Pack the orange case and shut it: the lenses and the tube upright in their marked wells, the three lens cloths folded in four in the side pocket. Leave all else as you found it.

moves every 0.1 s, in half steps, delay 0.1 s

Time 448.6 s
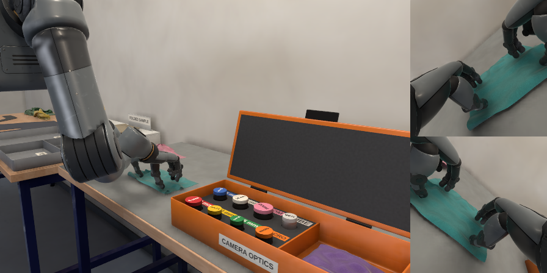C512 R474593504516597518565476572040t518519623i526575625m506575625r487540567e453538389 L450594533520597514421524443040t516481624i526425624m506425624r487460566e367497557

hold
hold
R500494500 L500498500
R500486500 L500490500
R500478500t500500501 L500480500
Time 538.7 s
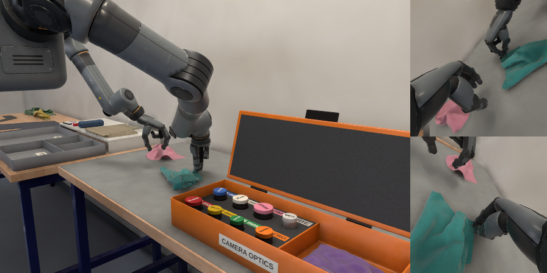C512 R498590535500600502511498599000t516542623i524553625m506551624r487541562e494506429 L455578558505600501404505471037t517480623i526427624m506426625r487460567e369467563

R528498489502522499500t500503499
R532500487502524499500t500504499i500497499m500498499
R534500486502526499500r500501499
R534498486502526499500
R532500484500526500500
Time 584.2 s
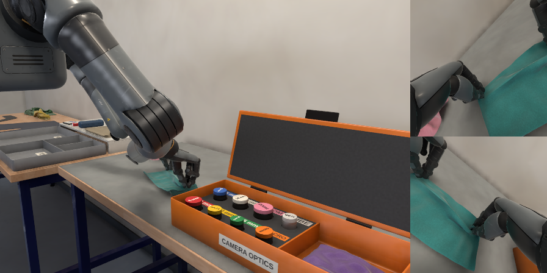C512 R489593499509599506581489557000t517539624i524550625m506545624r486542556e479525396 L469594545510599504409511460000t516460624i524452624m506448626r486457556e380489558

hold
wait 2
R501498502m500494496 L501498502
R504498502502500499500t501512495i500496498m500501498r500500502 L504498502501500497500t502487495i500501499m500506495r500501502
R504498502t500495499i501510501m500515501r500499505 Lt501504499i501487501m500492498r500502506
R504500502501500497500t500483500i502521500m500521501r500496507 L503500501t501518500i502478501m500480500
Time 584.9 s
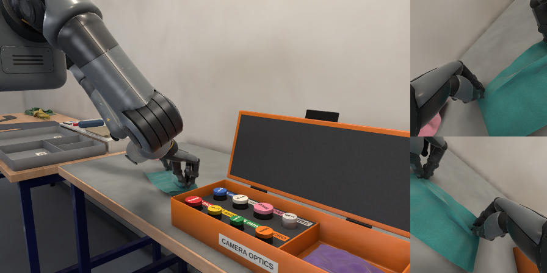C512 R490593500509599507581489557000t517540623i524551625m506547624r487542557e479525396 L469594545511599504409512460000t516460624i524450625m506447626r487458557e379490558

R504500502501500497500t500479501i502520500m500524501r500498507 L504498502502500499500t501522500m500482499r500501506
R504500502501500497500i501515499m500516500r500500506 L506500501502500496500t500517500i502484499m500486499r500500506
R504498502503500498500t500493500 L504500502i501493499m500495499
R504498502r500500502 L504498502501500497500t500502500r500500503
R504500502501500497500 L505498504
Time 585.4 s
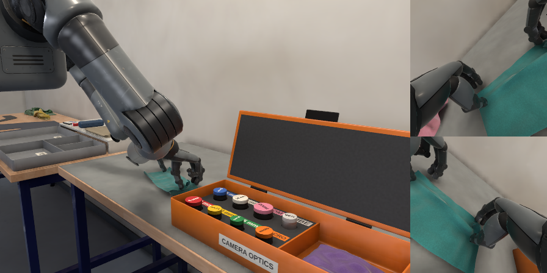C512 R491592500511599508581486557036t517520624i526573625m506573625r487541567e479525396 L470594545513599505409514460036t517480623i526427624m506427624r487459566e379491558

R505500504501500497500 L504500502501500497500
L506498501
R504498502502500499500 L504498502501498497500
R504498502502500496500 L504498502502498496500
R504498502 L503500501
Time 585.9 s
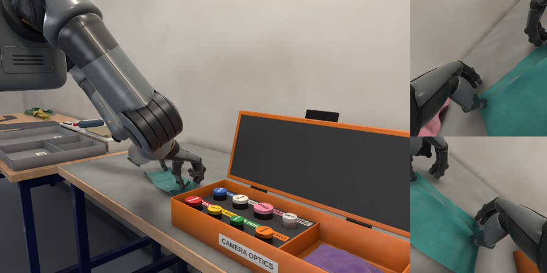C512 R492592501513599509581484557037t517520624i526573624m506574625r487540567e479525396 L472593546515599506410516460037t517480624i526427624m506427624r487459567e379492557

hold
hold
hold
R500494500502500499500 L500494500
R500488500 L500488500501500497500
R499480498502500496500 L500480500502500496500e499486506
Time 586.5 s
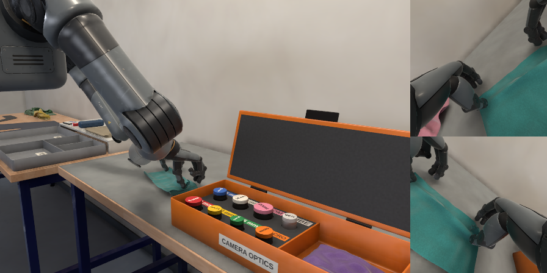C512 R492591502515598510580482557037t517520624i526574624m506574625r487540567e479525396 L472593546516598507410517460037t517480624i526427624m506427624r487459567e378492557

R499476498502500496500 L497476499502502496500
R499474498502500496500e508492495 L499472498502502496500
R500474500502500496500e509492496 L499474498502500496500
R500478500 L500478500
R500484500502500499500 L500484500501500497500
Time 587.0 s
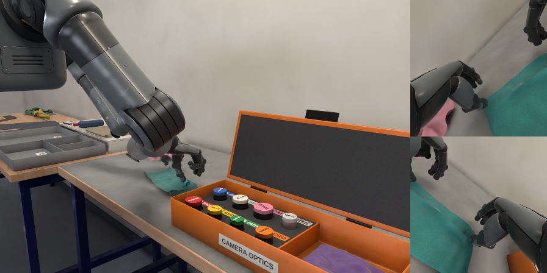C512 R492585501518598512580478556037t517520624i526574624m506574625r487540567e481524395 L472586546520598509411522460037t517480624i526427624m506427624r487459567e377488559

R500492500
hold
hold
R497498502499496498500t500498500i500502500m500502500 L500500500498504501500t500501500i500498500m500498500
R493498504499490498500 L498498501499510503500
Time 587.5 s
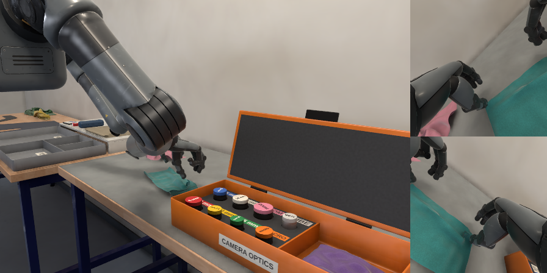C512 R492583501518597513579478557037t517520624i526574624m506574625r487540567e481524394 L472585546520598508410522461037t517480624i526426624m506426624r487459567e376487560

R490498506497484499500i500501500m500501500 L499496506499516503500
R488496508496480500500 L499498506499520503500t500501500
R485494510494476499500 L500496507499526503500
R480496510494470499500 L500494507500530504500
R479494511494468499500 L500494507499532506500
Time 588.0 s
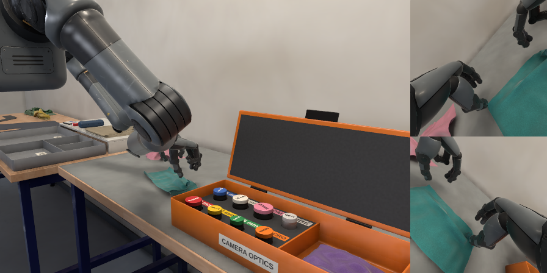C512 R489582504517598512568479570040t517518624i526575624m506575625r487540567e483521394 L472584547519598505404520478040t517481624i526425624m506425624r487459567e374486560

R480494513494468499500e524474504 L498494508499532506500
R481494512494468499500e526474507 L498496508499532506500
R481494512494466499500e524474508 L498496508499534506500
R480494513494466499500 L498496508499534506500
R480494513494468499500 L498494508499532506500
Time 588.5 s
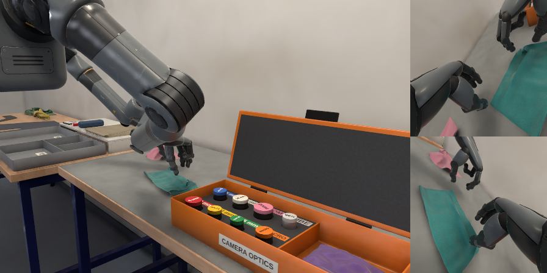C512 R483581507515598512540483590040t517518624i526575624m506575625r487540567e490514396 L472582549514599498402514511040t517481624i526425624m506425624r487459567e370488560

R479496511493468497500 L497494507499532506500
R480494513494468499500 L499494506498532504500
R480494513494468499500 L501500502499532503500
R481496515494468499500 L502504499500532504500
R474500522493468497500 L501508494500532504500
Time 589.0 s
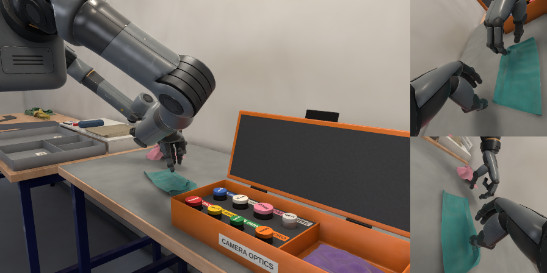C512 R478580511514599511514487598040t517518624i526575624m506575625r487540567e494509399 L471582550509599495408511537040t517481624i526425624m506425624r487459567e370491559

R467502530495468496500 L502508492502532503500
R460506538497468495500 L501510490502532503500
R456510542498468494500e507490559 L502510492502532503500
R456512542498468494500 L501510490502532503500
R456510542498468494500 L501508490502534503500
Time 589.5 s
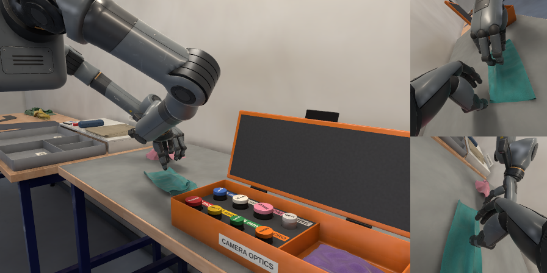C512 R468581520515598511484491598040t517518624i526575624m506575625r487540567e497506412 L471584548504600494423507563040t517481624i526425624m506425624r487459567e378494557

R456510542498468494500 L502510489502534503500
R458510541498468494500 L502510489500532504500
R463510538498472494500 L501508490499528503500
R468508532500478496500 L500506493501522502500
R476506522499482498500 L500506496501518502500
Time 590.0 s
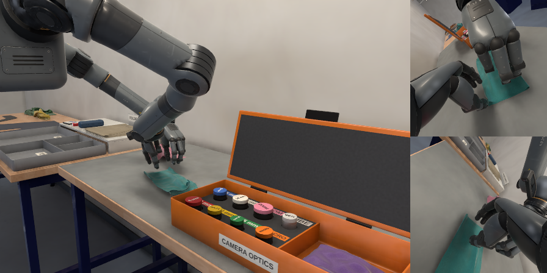C512 R456585532517597514455495589040t517518624i526575624m506575625r487540567e496502431 L472587545500600494445505583040t517481624i526425624m506425624r487459567e389497551

R484504515499488498500 L501504497501512502500
L501502497501506502500
R497500502500498500500
hold
hold
